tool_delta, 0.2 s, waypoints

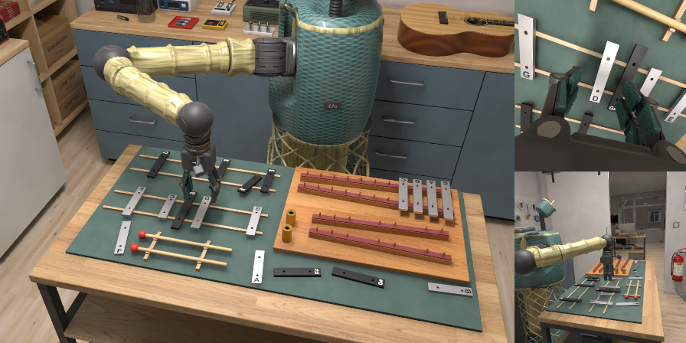R -147 880 1048, 0 100 0, -98 0 19, 65. Base. Camera 977, 0 61 79, 100 -1 0

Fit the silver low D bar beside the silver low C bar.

R504502532500500500468
